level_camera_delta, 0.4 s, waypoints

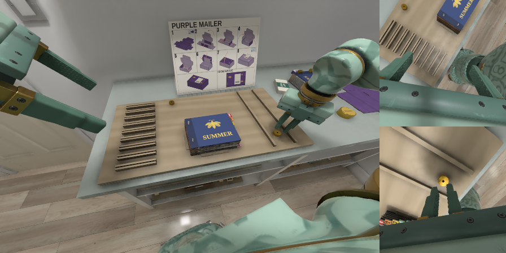R 315 335 267, -4 100 0, 80 3 -60, 16. L -165 136 164, 40 88 24, 51 0 -86, 110. Base. Head -21 51. Camera 402, 0 78 63, 100 0 0

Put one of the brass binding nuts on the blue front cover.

R503502499501504497500 L500500500 B500500500
